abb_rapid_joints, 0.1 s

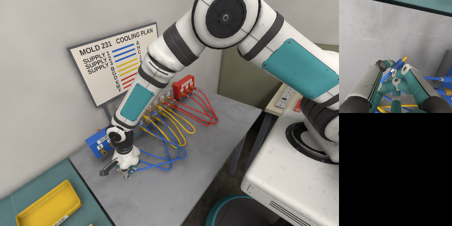R joints -35 47 95 2 31 79, 545 348 86, 9 9 -99, 69 -72 0, 13, tips 0 -13 148, -14 4 119, 10 13 150, -6 13 148, 20 7 91. Torso joints 774. Base. Camera 140 459 678, 57 -53 -63, -73 -68 -9
MoveAbsJ [-35.1,47.0,95.2,2.5,30.6,79.1], vmax, fine, tool0;
g_MoveTo 12.7;
Set_thumb [0.0,-12.5,147.6];
Set_index [-14.4,4.3,118.8];
Set_middle [9.8,12.7,149.8];
Set_ring [-5.5,13.3,147.6];
Set_little [20.1,7.4,90.6];
Set_torso [773.8];
Set_base [0.0,0.0,0.0];

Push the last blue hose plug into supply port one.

MoveAbsJ [-35.0,48.7,90.7,-0.9,33.5,95.7], vmax, fine, tool0;
g_MoveTo 0.4;
Set_thumb [0.0,8.9,133.6];
Set_index [-16.3,5.6,116.4];
Set_middle [-1.8,-2.7,139.6];
Set_ring [1.7,-2.5,137.9];
Set_little [20.3,6.6,92.6];
Set_base [0.0,-0.1,0.0];
